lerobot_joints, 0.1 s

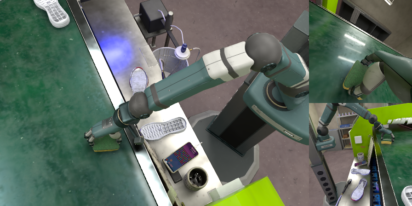R joints 37 39 89 14 14, 603 -386 325, 11 10 -99, 66 -75 0, 69, tips 14 3 124, 21 86 126, 5 87 125. Torso joints 741. Camera 811 -143 1356, -38 -18 -91, -61 79 10
{"j1.pos": 37.3, "j2.pos": 38.7, "j3.pos": 89.0, "j4.pos": 14.3, "j5.pos": 13.8, "grip.pos": 71, "thumb_x.pos": 13.8, "thumb_y.pos": 2.9, "thumb_z.pos": 123.7, "index_x.pos": 21.1, "index_y.pos": 85.7, "index_z.pos": 125.5, "middle_x.pos": 4.6, "middle_y.pos": 87.3, "middle_z.pos": 125.2, "t1.pos": 741.1}

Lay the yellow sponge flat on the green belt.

{"j1.pos": 36.9, "j2.pos": 38.7, "j3.pos": 89.2, "j4.pos": 14.1, "j5.pos": 13.8, "grip.pos": 56, "thumb_x.pos": 15.0, "thumb_y.pos": 9.7, "thumb_z.pos": 124.3, "index_x.pos": 21.2, "index_y.pos": 81.7, "index_z.pos": 125.6, "middle_x.pos": 4.6, "middle_y.pos": 84.5, "middle_z.pos": 125.0, "t1.pos": 741.0}
